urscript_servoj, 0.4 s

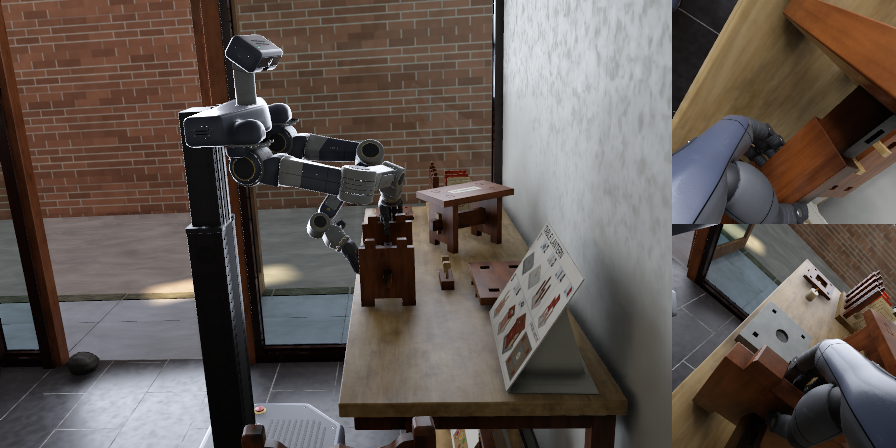R joints 11 80 -96 80 101 -48 -34, 426 118 959, 1 2 -100, -10 99 2, 17, tips 15 29 124, 21 61 126, 4 61 125, -13 59 122, -28 59 109. L joints -4 74 -135 103 10 -84 -48, 427 -15 898, 98 -21 0, -1 -1 100, 53, tips 15 -13 124, 21 -81 125, 4 -82 125, -12 -82 121, -28 -77 109. Torso joints 631. Base. Camera 506 -1901 1565, -12 95 -28, 99 10 -6
servoj([0.1885, 1.4030, -1.6830, 1.4014, 1.7704, -0.8447, -0.5970]) # right
rq_move(209) # right
set_thumb([0.015, 0.029, 0.124]) # right
set_index([0.021, 0.061, 0.126]) # right
set_middle([0.004, 0.061, 0.125]) # right
set_ring([-0.013, 0.059, 0.122]) # right
set_little([-0.028, 0.059, 0.109]) # right
servoj([-0.0722, 1.2948, -2.3621, 1.8058, 0.1825, -1.4717, -0.8398]) # left
rq_move(113) # left
set_thumb([0.015, -0.013, 0.124]) # left
set_index([0.021, -0.081, 0.125]) # left
set_middle([0.004, -0.082, 0.125]) # left
set_ring([-0.012, -0.082, 0.121]) # left
set_little([-0.028, -0.077, 0.109]) # left
set_torso([0.631])
set_base([0.000, 0.000, 0.0000])

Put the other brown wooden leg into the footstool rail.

servoj([0.1940, 1.4050, -1.6812, 1.4064, 1.7707, -0.8486, -0.5966]) # right
rq_move(250) # right
set_thumb([0.015, 0.049, 0.118]) # right
set_index([0.020, 0.049, 0.122]) # right
set_middle([0.004, 0.058, 0.124]) # right
set_ring([-0.012, 0.056, 0.121]) # right
servoj([-0.0696, 1.2945, -2.3632, 1.8081, 0.1766, -1.4709, -0.8351]) # left
rq_move(153) # left
set_thumb([0.020, -0.059, 0.109]) # left
set_index([0.020, -0.053, 0.119]) # left
set_middle([0.004, -0.066, 0.121]) # left
set_ring([-0.012, -0.075, 0.121]) # left
set_base([0.000, 0.000, -0.0001])
